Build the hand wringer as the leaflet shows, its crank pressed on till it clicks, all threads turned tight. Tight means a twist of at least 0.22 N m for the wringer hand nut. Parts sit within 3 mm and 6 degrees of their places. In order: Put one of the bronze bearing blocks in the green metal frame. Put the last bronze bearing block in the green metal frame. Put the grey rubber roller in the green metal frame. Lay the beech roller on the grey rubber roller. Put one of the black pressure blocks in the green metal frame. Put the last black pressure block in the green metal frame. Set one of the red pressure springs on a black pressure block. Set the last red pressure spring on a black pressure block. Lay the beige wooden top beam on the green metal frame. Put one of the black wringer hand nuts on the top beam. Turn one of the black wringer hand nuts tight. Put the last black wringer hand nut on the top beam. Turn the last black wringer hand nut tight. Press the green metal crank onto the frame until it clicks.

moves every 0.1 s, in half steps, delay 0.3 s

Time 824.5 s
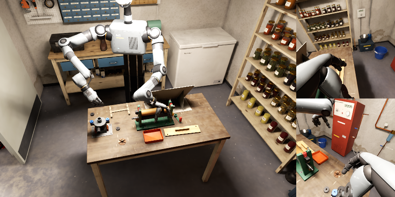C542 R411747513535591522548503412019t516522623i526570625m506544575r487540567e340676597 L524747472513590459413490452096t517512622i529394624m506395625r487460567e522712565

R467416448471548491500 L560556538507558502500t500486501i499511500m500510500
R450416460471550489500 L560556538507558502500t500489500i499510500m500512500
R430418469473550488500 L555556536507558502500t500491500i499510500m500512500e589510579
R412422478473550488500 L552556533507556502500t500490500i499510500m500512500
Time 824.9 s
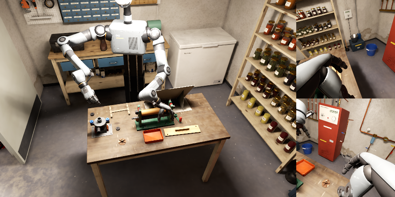C542 R408737503541591502527490404019t516522623i526570625m506544575r487540567e338674600 L531755477502592461403491476080t517502624i528406625m506405625r487460567e531718573

R402426488473550488500 L552556533507556502500t500490500i499510500m500512500
R397432498473548490500 L554558534507556502500t500491500i499510500m500505500
R397434508474546492500 L556558533505558502500t500492500i500505500m500505500
R398436519477544493500 L556556533505558502500t500498500i500504500m500502500e559468547
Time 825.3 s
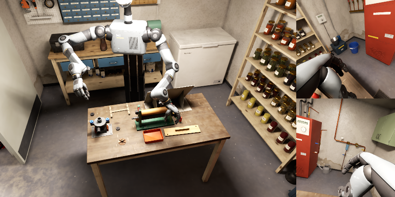C542 R393719496542585469490470405019t516522623i526570625m506544575r487540567e335678612 L542767485485594469402490517053t517489624i527419625m506420625r487460567e549721590

R397438527477542493500 L555556531507556502500t500497500e554462534
R397440534475542496500 L555558531507556502500t500497499i500503499m500502499r500500499
R397444540476540498500 L553560530507556502500t500498500i500500499m500501500r500501500
R397446545478540499500 L553560530507556502500r500501500
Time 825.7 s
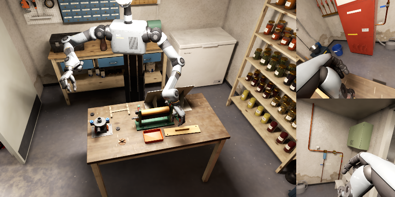C542 R371704497533575442459456420019t516522623i526570625m506544575r487540567e334685627 L553779492474595482418488557039t517482624i526426625m506427625r487460567e562716602

R398446548478540499500 L553556530507558502500i500499500m500499500r500500501
R417456542481532500500 L553554530506556500500
R455480522489518500500 L550550527506550500500
L542544523506544500500
